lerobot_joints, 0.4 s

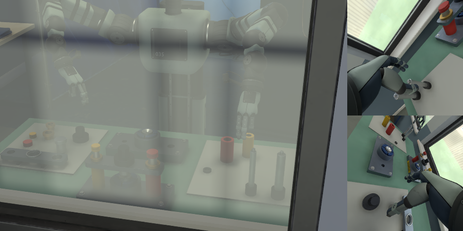R joints 155 59 23 117 32 -23 -84, 449 -252 174, 0 0 -100, 59 80 0, 81, tips 13 -11 103, 20 89 104, 5 90 105, -8 34 55. L joints 128 41 42 75 43 -13 -52, 634 342 199, 0 -1 -100, -100 2 0, 49, tips 13 -8 104, 20 -70 105, 5 -70 105, -9 -33 56. Torso joints 738. Base. Camera 1944 450 844, -88 -21 -42, -23 97 -1
{"right_j1.pos": 154.5, "right_j2.pos": 59.5, "right_j3.pos": 23.2, "right_j4.pos": 117.2, "right_j5.pos": 32.0, "right_j6.pos": -22.9, "right_j7.pos": -84.4, "right_grip.pos": 100, "right_thumb_x.pos": 12.6, "right_thumb_y.pos": -10.6, "right_thumb_z.pos": 103.2, "right_index_x.pos": 19.7, "right_index_y.pos": 88.9, "right_index_z.pos": 104.3, "right_middle_x.pos": 5.3, "right_middle_y.pos": 89.6, "right_middle_z.pos": 105.3, "right_ring_x.pos": -8.5, "right_ring_y.pos": 33.9, "right_ring_z.pos": 55.3, "left_j1.pos": 128.5, "left_j2.pos": 41.5, "left_j3.pos": 41.5, "left_j4.pos": 75.2, "left_j5.pos": 42.9, "left_j6.pos": -12.7, "left_j7.pos": -52.0, "left_grip.pos": 61, "left_thumb_x.pos": 13.0, "left_thumb_y.pos": -8.2, "left_thumb_z.pos": 104.3, "left_index_x.pos": 19.6, "left_index_y.pos": -70.4, "left_index_z.pos": 105.4, "left_middle_x.pos": 5.0, "left_middle_y.pos": -70.1, "left_middle_z.pos": 105.4, "left_ring_x.pos": -8.6, "left_ring_y.pos": -33.4, "left_ring_z.pos": 55.5, "t1.pos": 737.8, "forward.pos": 0.0, "left.pos": 0.0, "turn_left.pos": 0.0}

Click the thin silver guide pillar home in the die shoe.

{"right_j1.pos": 154.6, "right_j2.pos": 59.5, "right_j3.pos": 23.2, "right_j4.pos": 117.3, "right_j5.pos": 32.1, "right_j6.pos": -22.9, "right_j7.pos": -84.4, "right_grip.pos": 100, "right_thumb_x.pos": 12.5, "right_thumb_y.pos": -10.3, "right_thumb_z.pos": 103.3, "right_index_x.pos": 19.8, "right_index_y.pos": 89.0, "right_index_z.pos": 104.3, "right_middle_x.pos": 5.3, "right_middle_y.pos": 89.6, "right_middle_z.pos": 105.3, "right_ring_x.pos": -8.4, "right_ring_y.pos": 33.9, "right_ring_z.pos": 55.3, "left_j1.pos": 125.0, "left_j2.pos": 40.5, "left_j3.pos": 39.7, "left_j4.pos": 66.6, "left_j5.pos": 39.8, "left_j6.pos": -16.6, "left_j7.pos": -55.3, "left_grip.pos": 62, "left_thumb_x.pos": 13.0, "left_thumb_y.pos": -8.3, "left_thumb_z.pos": 104.4, "left_index_x.pos": 19.5, "left_index_y.pos": -70.3, "left_index_z.pos": 105.4, "left_middle_x.pos": 5.0, "left_middle_y.pos": -70.3, "left_middle_z.pos": 105.5, "left_ring_x.pos": -8.6, "left_ring_y.pos": -33.4, "left_ring_z.pos": 55.6, "t1.pos": 737.7, "forward.pos": 0.0, "left.pos": -0.1, "turn_left.pos": 0.0}
